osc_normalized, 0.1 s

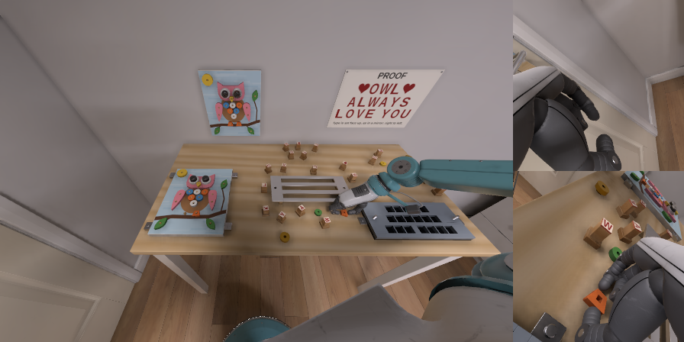R 345 -409 -4, 1 0 -100, 35 94 0, 14, tips 17 26 106, 17 67 108, 6 44 74. L 333 470 166, 0 0 -100, -98 -17 0, 12, tips 17 -28 107, 17 -66 108, 7 -44 74. Base. Head -20 46. Camera 161 -28 520, 65 -24 -72, -34 -94 0

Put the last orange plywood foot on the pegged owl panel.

[0.000, 0.000, 0.000, 0.000, 0.000, 0.000, 0.84, 0.000, 0.000, 0.000, 0.000, 0.000, 0.000, 0.000, 0.000, 0.000, 0.000, 0.000, 0.000, 0.000, 0.000, 0.000, 0.76, 0.000, 0.000, 0.000, 0.000, 0.000, 0.000, 0.000, 0.000, 0.000, 0.000, 0.000, 0.000, 0.000, 0.000]
